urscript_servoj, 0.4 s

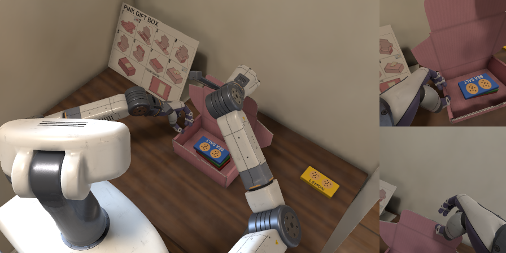R joints 60 0 -53 90 8 -77 62, 647 128 1067, 37 32 -87, 91 3 40, 28, tips 15 26 124, 24 69 125, 6 69 125, -10 40 66, -22 39 60. L joints 18 53 -27 109 47 -53 49, 549 255 848, 6 -41 -91, -99 -12 -1, 23, tips 18 -30 123, 24 -69 125, 7 -67 123, -10 -41 63, -22 -39 57. Torso joints 690. Base. Camera -14 -301 1866, 45 42 -79, 67 -74 -1
servoj([1.0462, -0.0080, -0.9215, 1.5727, 0.1375, -1.3397, 1.0806]) # right
rq_move(180) # right
set_thumb([0.015, 0.026, 0.124]) # right
set_index([0.024, 0.069, 0.125]) # right
set_middle([0.006, 0.069, 0.125]) # right
set_ring([-0.010, 0.040, 0.066]) # right
set_little([-0.022, 0.039, 0.060]) # right
servoj([0.3111, 0.9194, -0.4780, 1.8967, 0.8129, -0.9266, 0.8522]) # left
rq_move(194) # left
set_thumb([0.018, -0.030, 0.123]) # left
set_index([0.024, -0.069, 0.125]) # left
set_middle([0.007, -0.067, 0.123]) # left
set_ring([-0.010, -0.041, 0.063]) # left
set_little([-0.022, -0.039, 0.057]) # left
set_torso([0.690])
set_base([0.000, 0.000, 0.0000])

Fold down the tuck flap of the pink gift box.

servoj([1.0023, 0.0006, -0.9403, 1.5705, 0.1048, -1.3041, 1.0950]) # right
rq_move(209) # right
set_thumb([0.015, 0.031, 0.124]) # right
set_index([0.024, 0.063, 0.125]) # right
set_middle([0.006, 0.062, 0.125]) # right
set_ring([-0.009, 0.040, 0.066]) # right
set_little([-0.021, 0.039, 0.060]) # right
servoj([0.3079, 0.9121, -0.4892, 1.8837, 0.8128, -0.9263, 0.8434]) # left
rq_move(178) # left
set_thumb([0.015, -0.025, 0.124]) # left
set_middle([0.007, -0.069, 0.125]) # left
set_ring([-0.010, -0.041, 0.064]) # left
set_little([-0.021, -0.040, 0.058]) # left
set_base([0.000, 0.000, 0.0002])
